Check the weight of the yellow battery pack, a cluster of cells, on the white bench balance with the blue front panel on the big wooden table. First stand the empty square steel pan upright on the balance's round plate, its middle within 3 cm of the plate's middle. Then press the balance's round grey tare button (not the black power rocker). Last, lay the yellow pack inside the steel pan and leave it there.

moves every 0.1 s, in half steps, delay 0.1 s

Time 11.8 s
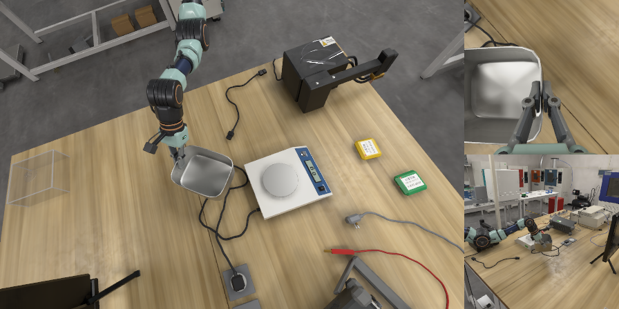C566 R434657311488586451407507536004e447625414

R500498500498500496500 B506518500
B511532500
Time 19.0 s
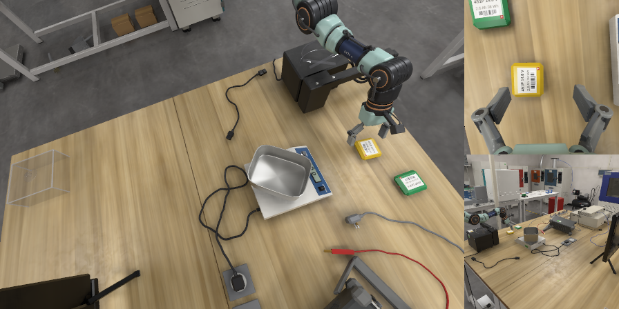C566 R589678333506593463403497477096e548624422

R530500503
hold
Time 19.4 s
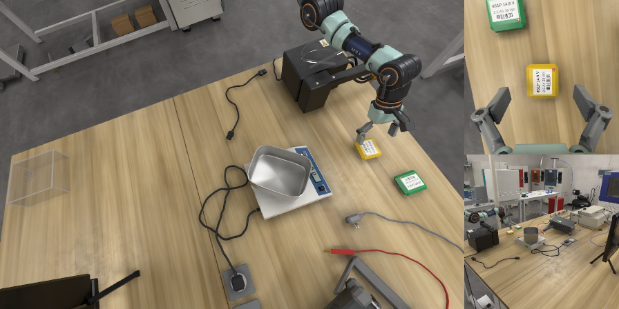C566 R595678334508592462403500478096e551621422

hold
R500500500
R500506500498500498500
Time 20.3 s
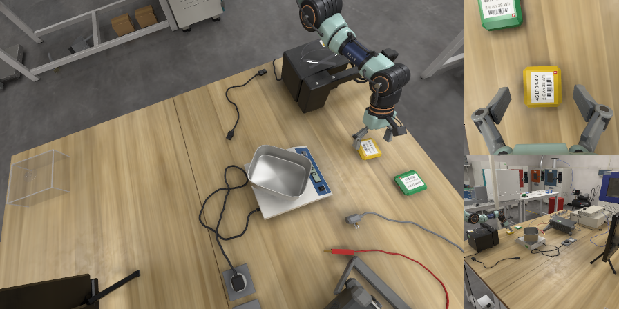C566 R595687333510590457402500479096e551623423

R500526498
R500514498
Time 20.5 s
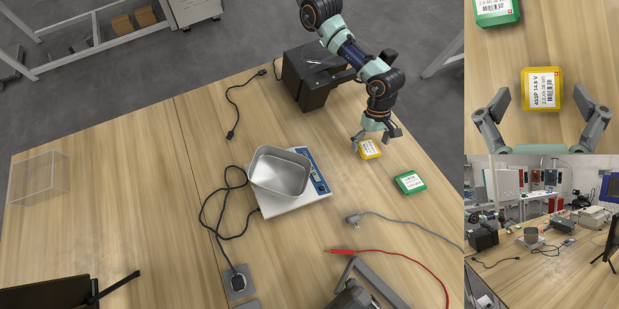C566 R595691332509589455402500480096e551623423

R502504498498500498500
hold
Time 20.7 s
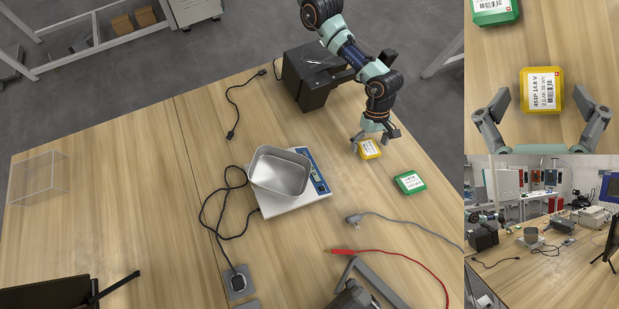C566 R595692332509588454402500480096e551622422

R500502502
R500500500500500500462
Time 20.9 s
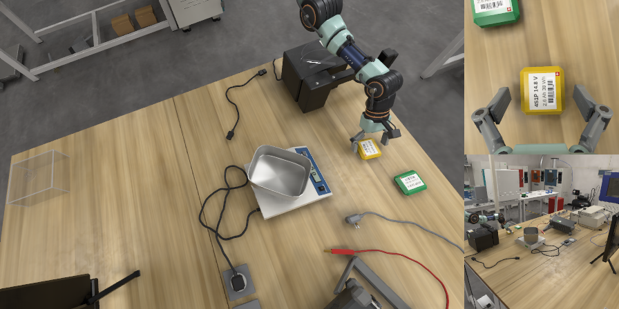C566 R595692332510588454402501480096e551623423

hold
hold
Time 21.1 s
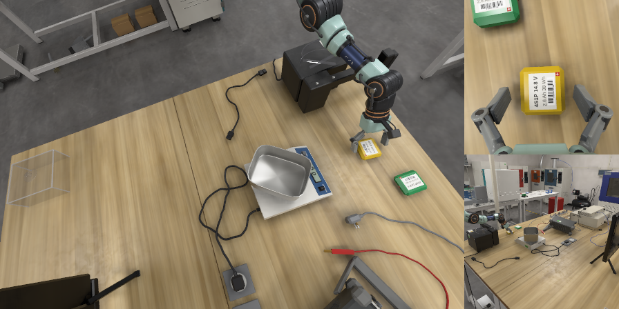C566 R595692332510588454402501480095e551623423

hold
hold
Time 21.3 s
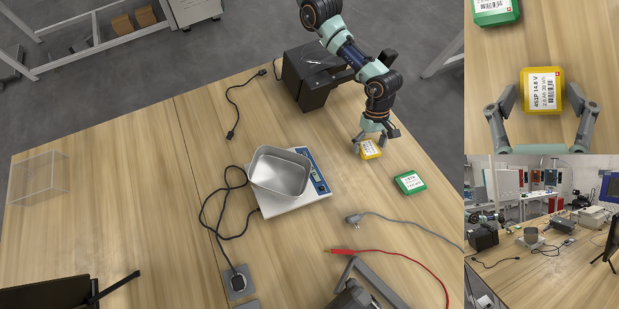C566 R595692332510588454402501480070e551623423

hold
hold
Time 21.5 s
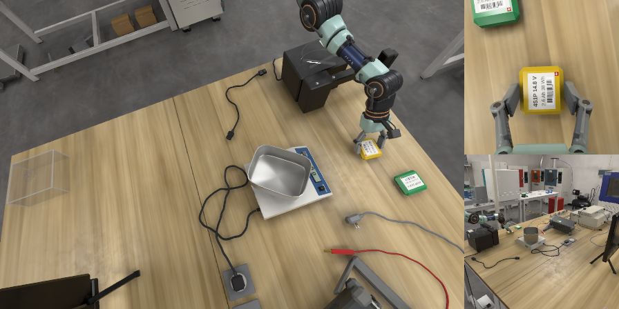C566 R595692332510588454402501480070e551623423

hold
hold
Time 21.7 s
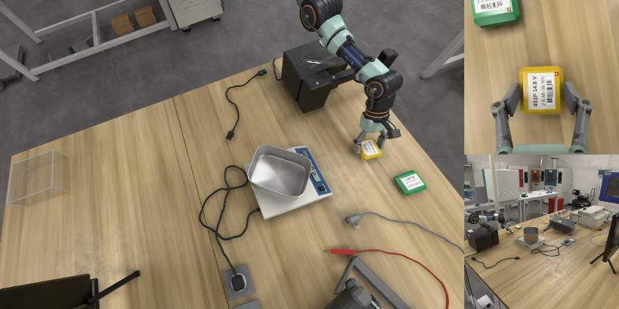C566 R595692332510588454402501480069e551623423

hold
R498488496
R497474492
R488452484500502500500
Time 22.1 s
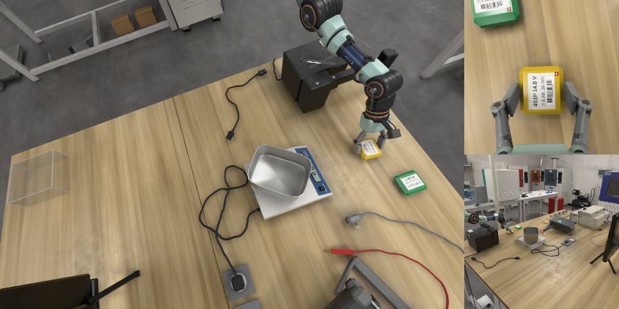C566 R595691332510588454402501480069e551623423

R476438481500504500500
R456426479500506500500
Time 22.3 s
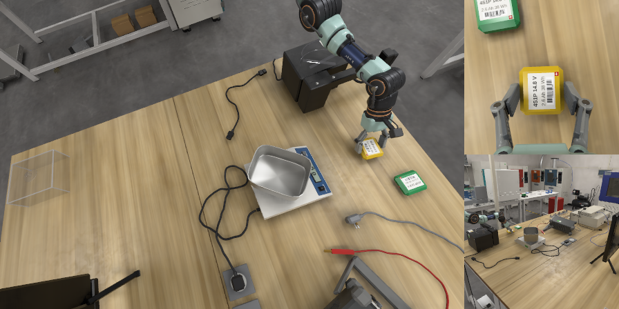C566 R594687331510588454402501480069e550623423

R440422477500508500500
R428424476500510502500
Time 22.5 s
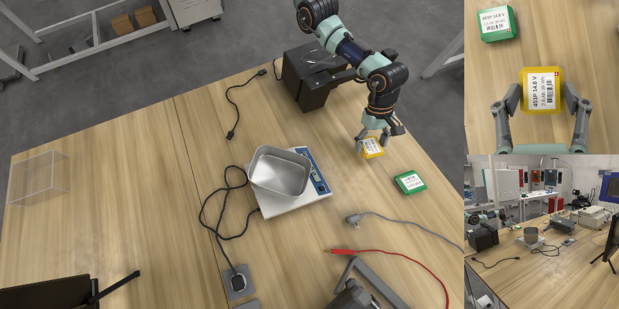C566 R590680329509588454402501482069e548625423

R423426473500512502500
R417426470500512500500
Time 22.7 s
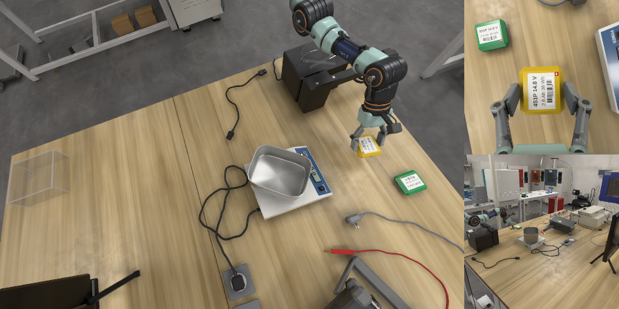C566 R584672327508588454401501485069e545626422

R413430470500512500500
R411438470500512502500
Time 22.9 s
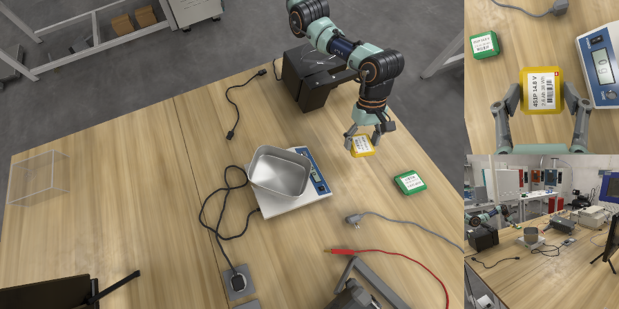C566 R575664324506588453401501489069e541626420

R407444469500514502500
R401450466500514500500
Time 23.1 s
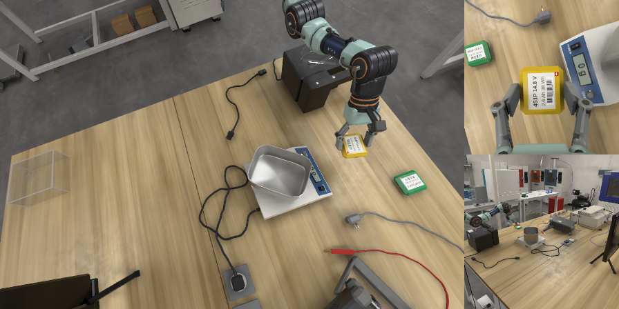C566 R567658321504588453400501493069e538625418

R399458466500514500500
R397466466500514500500
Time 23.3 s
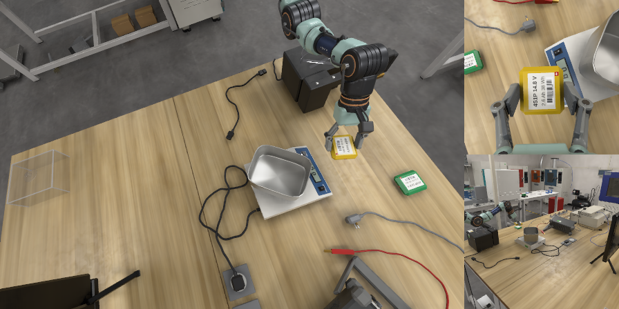C566 R557653318501588453400501498069e534623416

R395476466500516500500
R395486468500516502500
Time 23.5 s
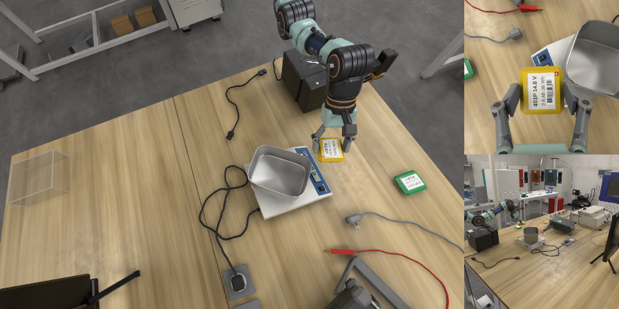C566 R546650315499588453400501503069e530621413

R393492467500516502500
R397500468500514500500
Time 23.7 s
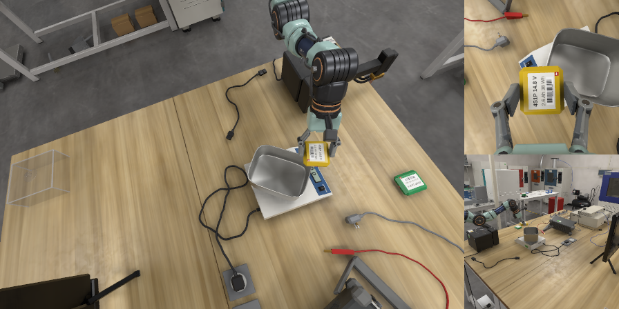C566 R536648311497588453400501508069e525619411

R407506469498512500500
R424510475498510502500
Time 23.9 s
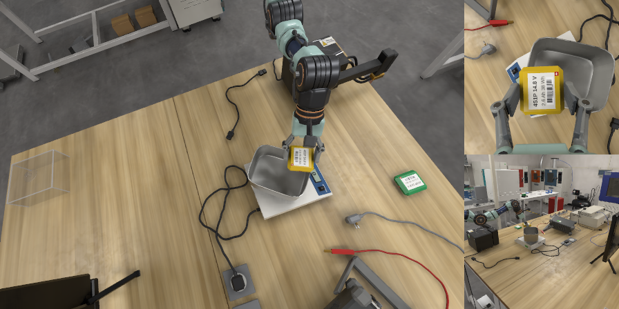C566 R525648308494589454401501513069e520616408

R448508484500508502500
R473504491
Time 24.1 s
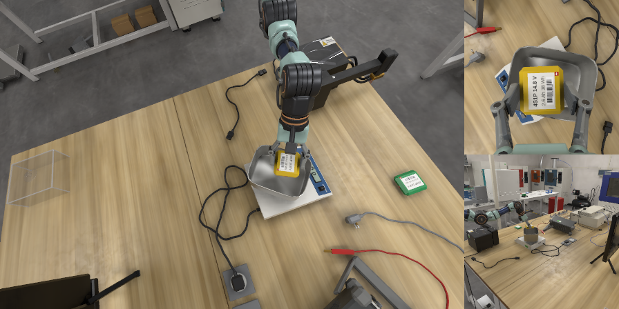C566 R516650305492588454401500517069e517614407

hold
hold
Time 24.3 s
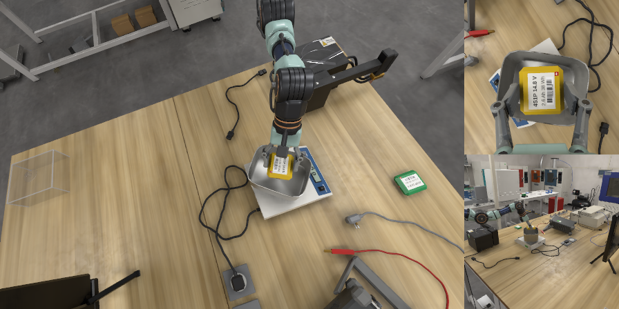C566 R512650304491588454402500519069e515612406

hold
R500512500
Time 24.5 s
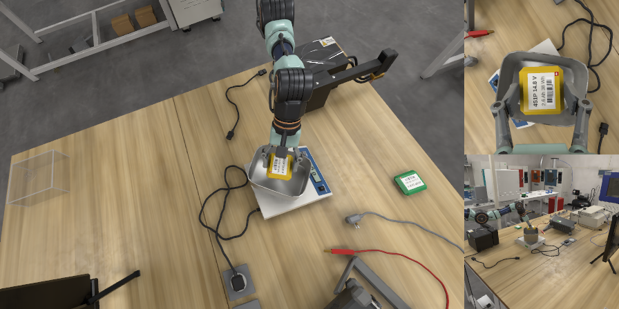C566 R513650304491588454402500519069e515612406

R500528500
R500548500
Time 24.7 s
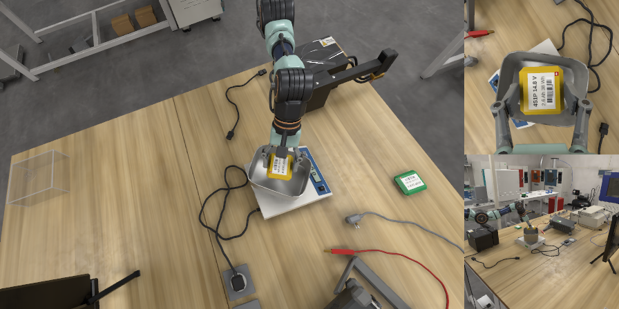C566 R513651304491588454402500519069e515612406

R500558500
R500564500
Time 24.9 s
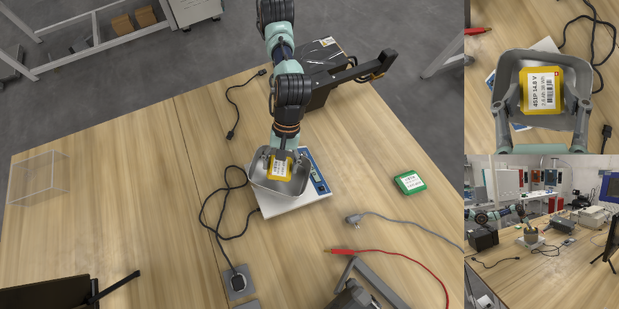C566 R513656304491588454402500519069e515613407

R502566500
R502556500
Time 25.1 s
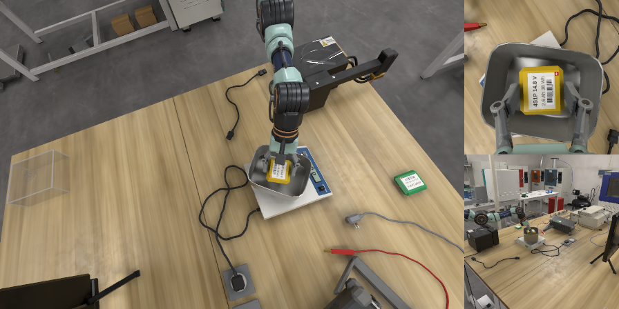C566 R513663304491589454402500519069e515614407

R500542500
R500528500
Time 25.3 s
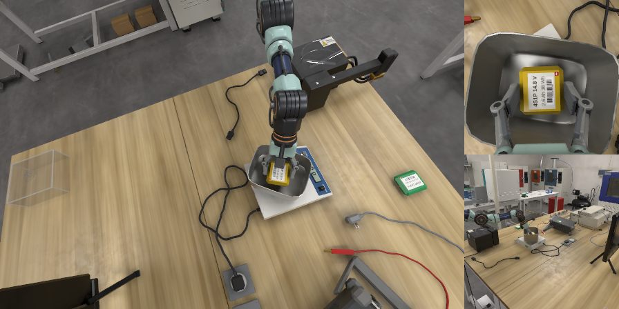C566 R513669304491588454402500519069e515614407

R500514500498500500516
R500506500
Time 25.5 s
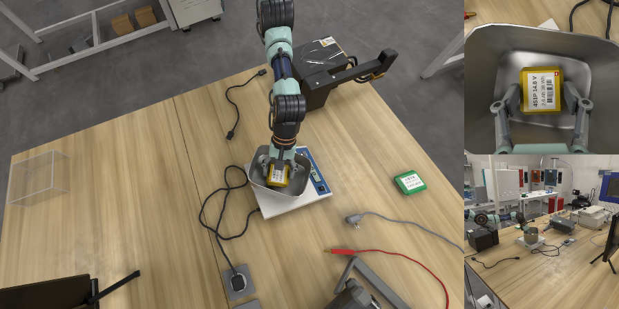C566 R513672304491588454402500519069e515614407

R500502500
hold
